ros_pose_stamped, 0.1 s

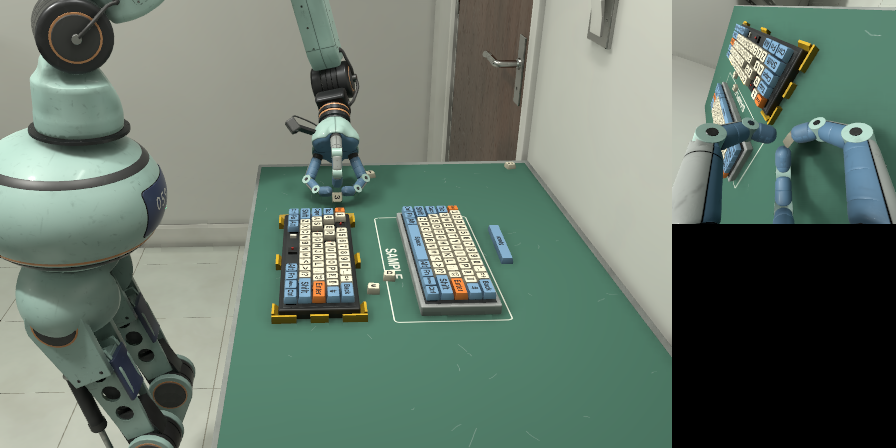R 420 -31 37, 0 -82 -57, 0 57 -82, 19, tips 0 -18 132, 16 9 132, -16 8 133. Base. Camera 380 -1203 540, 3 90 -43, 100 -3 0
pose: {position: {x: 0.4198, y: -0.0314, z: 0.0367}, orientation: {x: 0.001, y: 0.886, z: -0.464, w: 0.002}}
gripper: {position: 0.0195}
thumb: {thumb_x: 0.0000, thumb_y: -0.0178, thumb_z: 0.1317}
index: {index_x: 0.0158, index_y: 0.0085, index_z: 0.1322}
middle: {middle_x: -0.0156, middle_y: 0.0081, middle_z: 0.1326}
base: {forward: 0.0000, left: 0.0000, turn_left: 0.000}

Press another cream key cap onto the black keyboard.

pose: {position: {x: 0.4197, y: -0.0318, z: 0.0365}, orientation: {x: 0.000, y: 0.886, z: -0.463, w: 0.002}}
gripper: {position: 0.0170}
thumb: {thumb_x: 0.0000, thumb_y: -0.0184, thumb_z: 0.1316}
index: {index_x: 0.0139, index_y: 0.0081, index_z: 0.1314}
middle: {middle_x: -0.0136, middle_y: 0.0077, middle_z: 0.1316}
base: {forward: 0.0001, left: -0.0001, turn_left: 0.000}
